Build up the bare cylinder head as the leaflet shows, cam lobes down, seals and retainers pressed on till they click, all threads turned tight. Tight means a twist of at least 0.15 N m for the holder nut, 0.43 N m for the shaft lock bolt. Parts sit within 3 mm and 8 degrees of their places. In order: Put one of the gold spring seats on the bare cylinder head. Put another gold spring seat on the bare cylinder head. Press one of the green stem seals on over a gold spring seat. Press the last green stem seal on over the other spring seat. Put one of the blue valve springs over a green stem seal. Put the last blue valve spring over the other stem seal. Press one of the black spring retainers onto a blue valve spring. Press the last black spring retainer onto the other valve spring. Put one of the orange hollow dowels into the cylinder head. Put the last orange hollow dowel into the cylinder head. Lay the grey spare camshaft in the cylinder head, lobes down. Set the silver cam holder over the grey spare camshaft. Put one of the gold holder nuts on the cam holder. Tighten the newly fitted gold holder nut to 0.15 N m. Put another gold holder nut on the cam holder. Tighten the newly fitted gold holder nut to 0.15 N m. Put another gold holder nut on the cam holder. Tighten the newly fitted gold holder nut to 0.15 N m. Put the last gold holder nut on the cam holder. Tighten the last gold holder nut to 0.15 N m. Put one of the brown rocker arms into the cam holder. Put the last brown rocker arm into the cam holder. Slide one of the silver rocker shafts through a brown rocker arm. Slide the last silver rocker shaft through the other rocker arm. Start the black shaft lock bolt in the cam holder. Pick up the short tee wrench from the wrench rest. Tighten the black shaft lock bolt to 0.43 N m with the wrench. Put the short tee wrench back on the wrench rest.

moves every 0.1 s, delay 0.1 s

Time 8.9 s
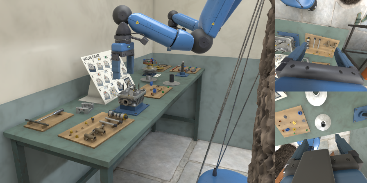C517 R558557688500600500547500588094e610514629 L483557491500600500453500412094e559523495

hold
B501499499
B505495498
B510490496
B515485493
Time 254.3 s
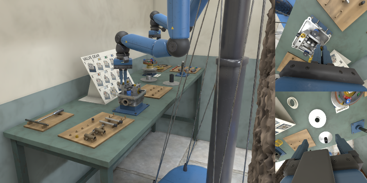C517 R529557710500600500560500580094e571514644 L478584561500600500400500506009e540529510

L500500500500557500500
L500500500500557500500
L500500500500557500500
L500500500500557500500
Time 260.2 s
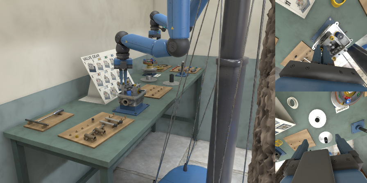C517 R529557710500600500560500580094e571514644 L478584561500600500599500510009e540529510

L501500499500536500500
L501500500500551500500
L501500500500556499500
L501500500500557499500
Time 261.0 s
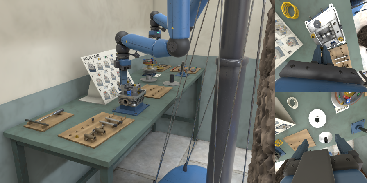C517 R529557710500600500560500580094e571514644 L478584561500600500532500405009e540529510

L501500500500557500500
L501500500500556500500
L501500500500556500500
L501500500500557500500
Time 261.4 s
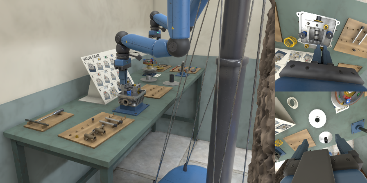C517 R529557710500600500560500580094e571514644 L478585561500600500448500414009e540529510

L501500500500557500500
L501500500500557500500
L501500500499557500500
L501500500499557500500
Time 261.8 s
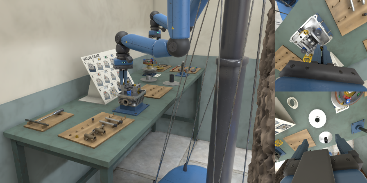C517 R529557710500600500560500580094e571514644 L478585561500600501401500485009e540529510

L501500500500557500500
L501500500500556500500
L501500500500556500500
L501500500500557500500
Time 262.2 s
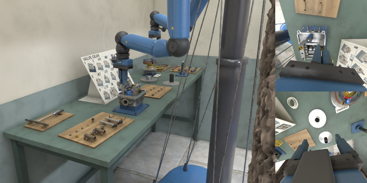C517 R529557710500600500560500580094e571514644 L478585561500600500425500566009e540529510

L501500500500557500500
L501500500500557500500
L501500500500557500500
L501500500500544500500
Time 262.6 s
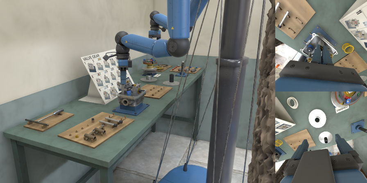C517 R529557710500600500560500580094e571514644 L478585561500600500502500600009e540529510

L501500500500521500500
hold
hold
L501500500500499500510
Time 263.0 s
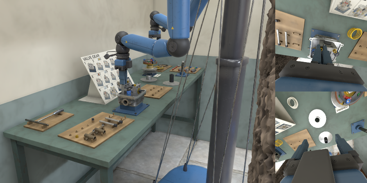C517 R529557710500600500560500580094e571514644 L478585561500600500541500591009e540529510

L501500500500499500505
hold
hold
L500499500500500500500
hold
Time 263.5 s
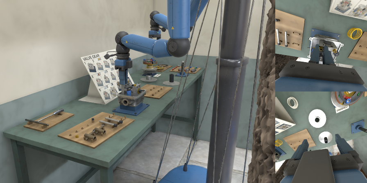C517 R529557710500600500560500580094e571514644 L478585561500600500541500591014e540529510

L499500500500496500500
L500500500500476500500
L500500499500454500500
L500500499500445500500
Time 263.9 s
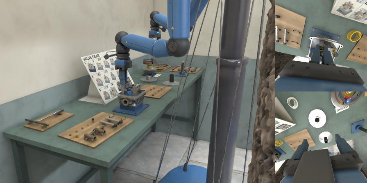C517 R529557710500600500560500580094e571514644 L478585561500600500526500597014e540529510

L500500500500443500500
L500499500500443500500
L500499500500443500500
L500500500500443500500
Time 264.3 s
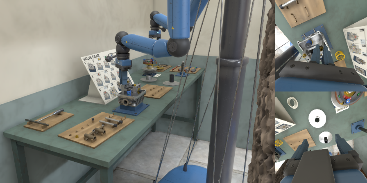C517 R529557710500600500560500580094e571514644 L478585560500600500444500583014e540529510

L500500500500443500500
L500500500500444500500
L500500500500444500500
L500500500500443500500
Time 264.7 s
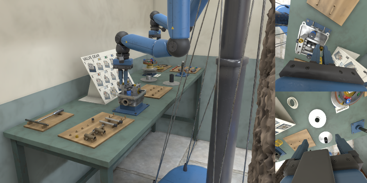C517 R529557710500600500560500580094e571514644 L478585560500600500400500500014e540529510

L500499500500443500500
L501499500500443500500
L500500500500443500500
L500500500500443500500
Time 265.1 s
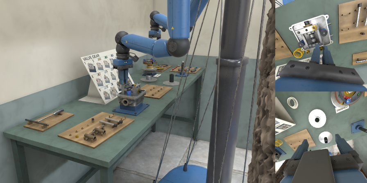C517 R529557710500600500560500580094e571514644 L478585561500600500428500430014e540529510

L500500500501443500500
L500500500501443500500
L500500499500443500500
L500499500500444500500
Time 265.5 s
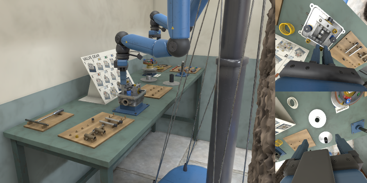C517 R529557710500600500560500580094e571514644 L478585561500600500508500400014e540529510

L501499500500444500500
L500500500500443500500
L500500500500443500500
L500500500500443500500
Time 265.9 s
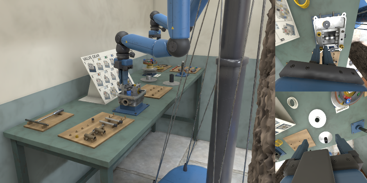C517 R529557710500600500560500580094e571514644 L478585561500600500581500441014e540529510

L500500500500447500500
L500500500500467500500
hold
hold
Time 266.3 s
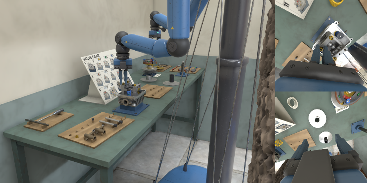C517 R529557710500600500560500580094e571514644 L478585561500600500600500509014e540529510

hold
L500499499500500500486
hold
L501500500
hold
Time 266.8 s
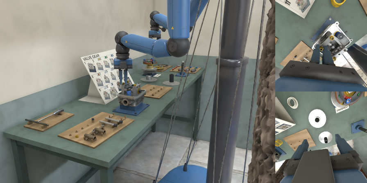C517 R529557710500600500560500580094e571514644 L478585560500600500599500510014e540529510

hold
hold
L501500500500513500500
L501500500500536500500
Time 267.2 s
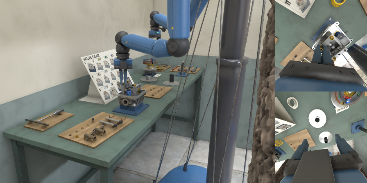C517 R529557710500600500560500580094e571514644 L478585560500600500599500510009e540529510

L501500500500552500500
L501500500500557500500
L501500500500557499500
L501500500500558499500
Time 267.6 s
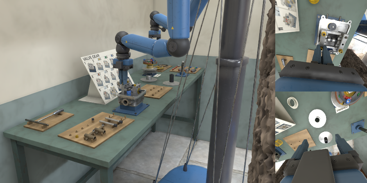C517 R529557710500600500560500580094e571514644 L478585560499600500584500445009e540529510

L501500500500558500500
L501500500500557500500
L501500500500557499500
L501500500500557499500
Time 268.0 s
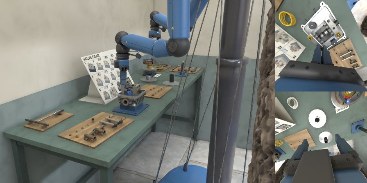C517 R529557710500600500560500580094e571514644 L478585561499600500511500401009e540529510

L501500500500556500500
L501500499500557500500
L501500499500557500500
L501500499500557500500
